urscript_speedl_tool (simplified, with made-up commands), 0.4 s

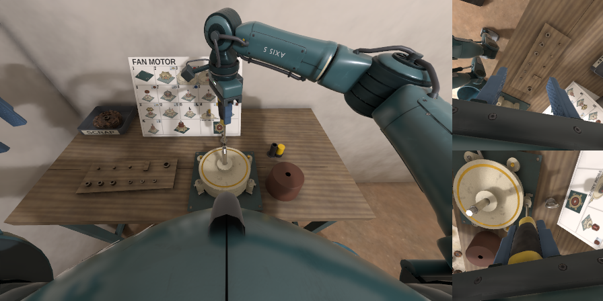R -4 296 382, 0 100 0, -38 0 92, 29. L -389 194 206, 0 100 1, -33 -1 94, 62. Base. Head 0 50. Camera 493, 0 77 64, 100 0 0

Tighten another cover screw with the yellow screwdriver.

right: speedl(in_tool([0.002, 0.004, -0.002, 0.01, 0.00, -2.13]), a=5)
right: rq_move(254)
left: speedl(in_tool([0.000, 0.000, 0.000, 0.00, 0.00, 0.00]), a=5)
left: rq_move(112)
set_base([0.000, 0.000, 0.000])
set_head([0.00, 0.00])
